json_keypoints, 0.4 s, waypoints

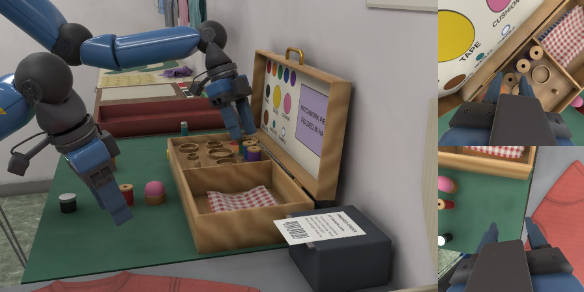R 414 -333 853, 32 12 -94, 34 -94 0, 60. L 697 -24 863, 24 -34 -91, -82 -58 0, 38. Base. Camera 453 -1056 1177, 17 94 -31, 98 -19 -3
{"right": {"points": [374.9, -347.0, 965.6, 399.9, -295.1, 852.9, 427.3, -370.5, 852.8]}, "left": {"points": [668.6, 16.2, 972.2, 673.6, -41.0, 862.9, 721.0, -7.7, 863.0]}, "base": [0.0, 0.0, 0.000]}

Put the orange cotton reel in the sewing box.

{"right": {"points": [374.9, -346.2, 965.9, 399.6, -295.1, 852.8, 427.0, -370.6, 853.2]}, "left": {"points": [612.7, 42.1, 991.6, 623.7, -14.1, 881.9, 668.3, 27.4, 882.0]}, "base": [0.2, -0.4, 0.000]}
